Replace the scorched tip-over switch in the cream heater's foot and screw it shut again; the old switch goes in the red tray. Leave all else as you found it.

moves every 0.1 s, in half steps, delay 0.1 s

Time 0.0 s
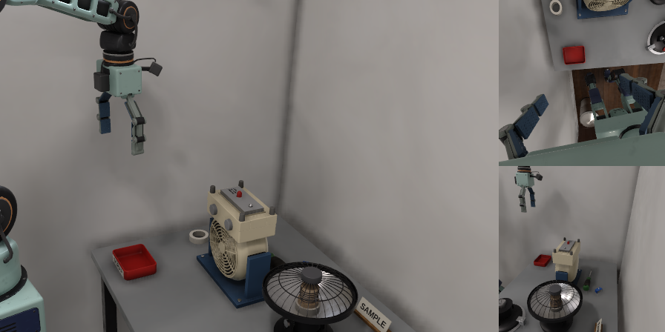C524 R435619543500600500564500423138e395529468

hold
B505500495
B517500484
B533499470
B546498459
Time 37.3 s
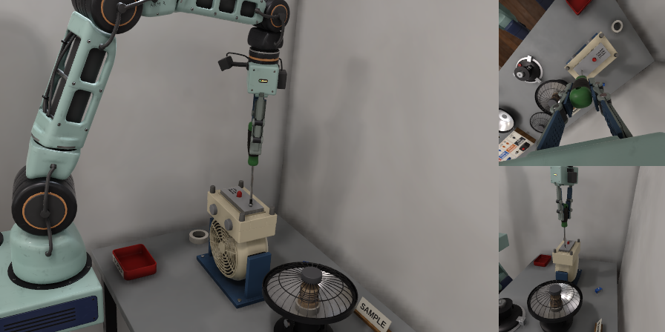C524 R510613541498600500498500600030e443534486

R500484500500542500500
R500492500500590500500
R500498500500610500500
R498500500500612500500
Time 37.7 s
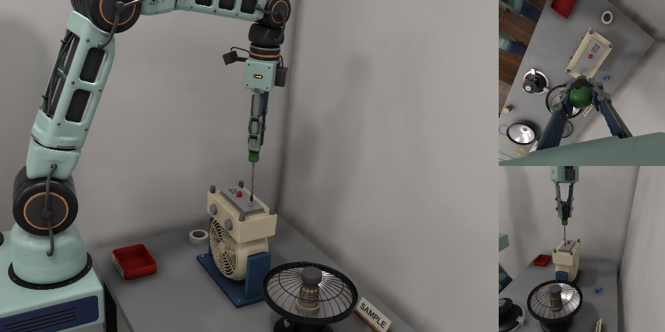C524 R510611541498600501534500594030e442534486

R498500500500612500500
R500500500500614502500
R498500502500614502500
R500500502500614500500
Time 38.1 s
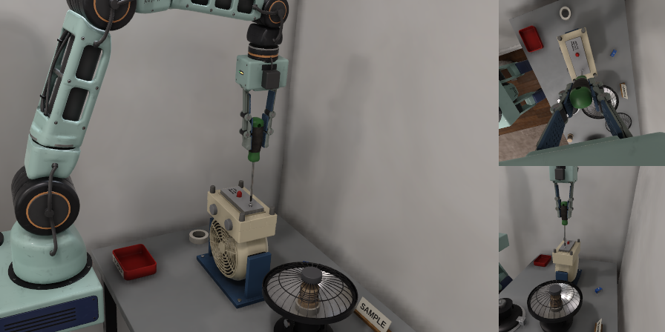C524 R510611541499600502589500546030e440533487

R500498500500614500500
R500498500500614500500
R500500500500612502500
R500500502500614502500
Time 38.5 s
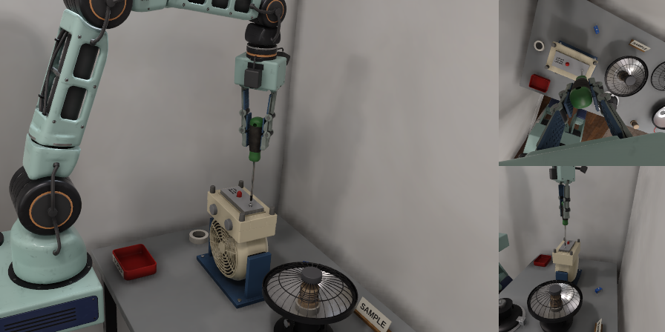C524 R510610541501600502592500462030e438533488

R500500500500612500500
R500500500500614500500
R500500500500612500500
R500500502500612500500
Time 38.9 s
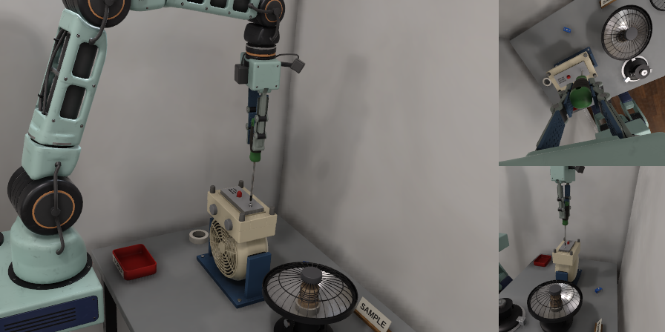C524 R510611541502600501520500402030e437533489

R500500500500612500500
R500500500500614500500
R500500500500616500500
R502500500500614500500
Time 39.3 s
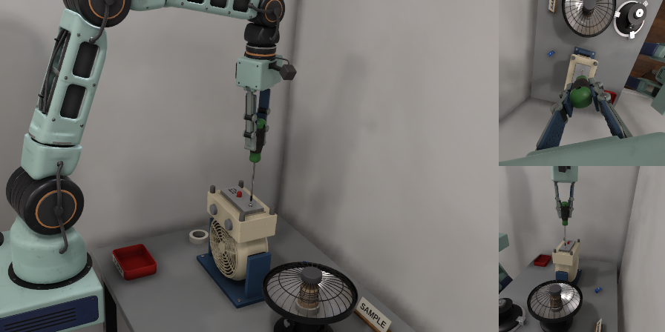C524 R510611541502600499439500421030e437533491

R502498500500614500500
R500500500500606500500
R500500500500566500500
R500500500500524500500
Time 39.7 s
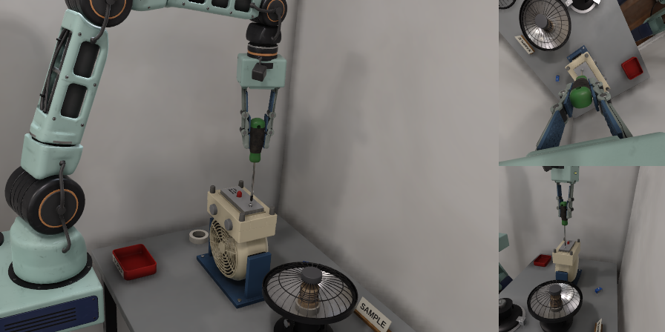C524 R510611541500600498402500482030e437534493

hold
hold
R498504498
R499508496
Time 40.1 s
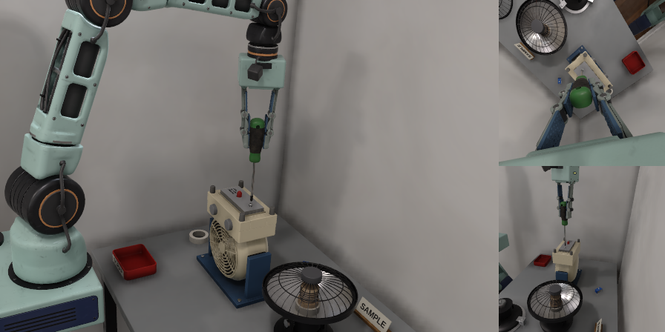C524 R510611541500600498400500493030e437534493

R500514498
R500516500500492500500
R500510502500452500500
R502508502500410500500
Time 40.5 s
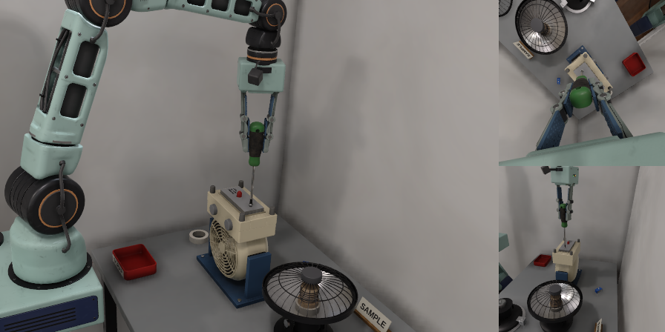C524 R510613541501600498401500485030e437534493

R502508502500392500500
R502508502500384500500
R500508502500382500500
R500508502500384500500
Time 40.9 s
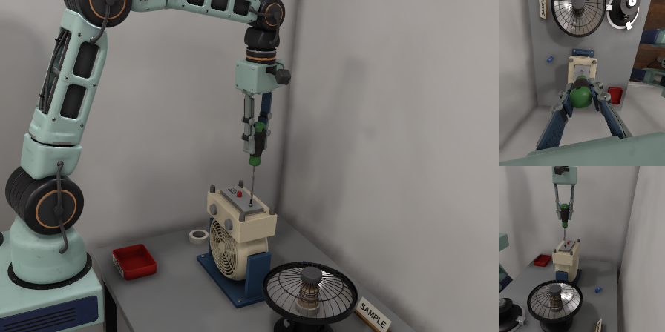C524 R510613541502600499443500418030e438533491

R500508502500386500500
R500508502500384500500
R500508500500384502500
R500508500500384502500
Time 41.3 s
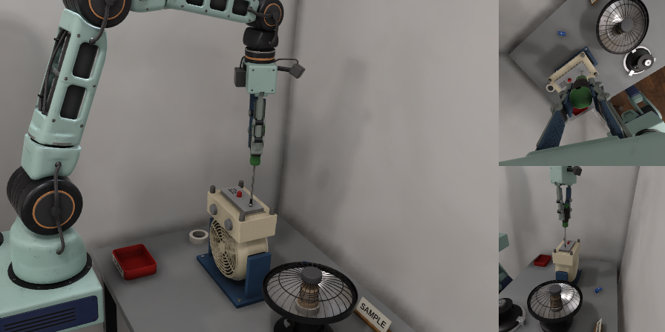C524 R510613541502600500525499403030e438533490

R498508500500384500500
R498508500500384500500
R500508500500386502500
R500508500500384502500
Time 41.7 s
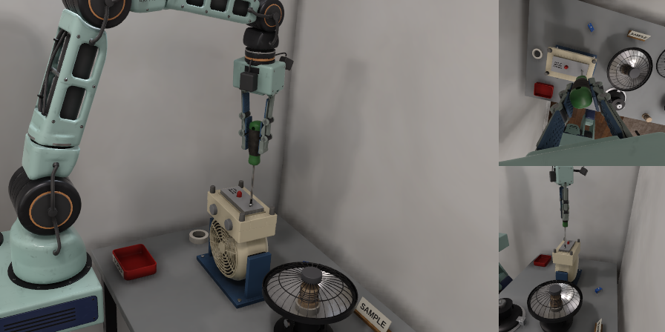C524 R509613541502600502585499447030e438533488

R500508500500384500500
R498508500500384500500
R500508500498382500500
R500508500498382500500
